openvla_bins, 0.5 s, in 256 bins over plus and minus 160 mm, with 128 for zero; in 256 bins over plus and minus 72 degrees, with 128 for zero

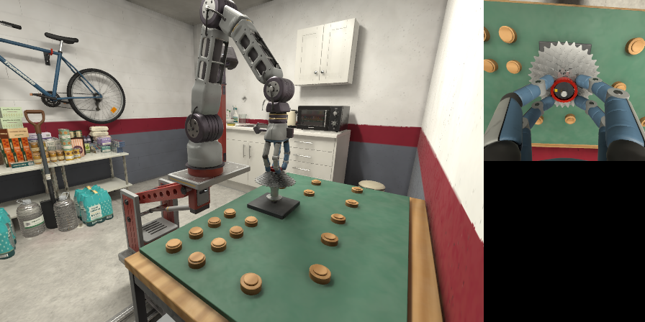R 118 20 745, 0 97 24, 54 -20 82, 31, tips 20 -22 147, 18 25 147, -18 23 147, -18 -24 147. Camera 359, 1 -97 -24

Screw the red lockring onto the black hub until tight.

127 129 128 128 228 153 22 128 131 126 128 124 126 128 125 127 128 132 126
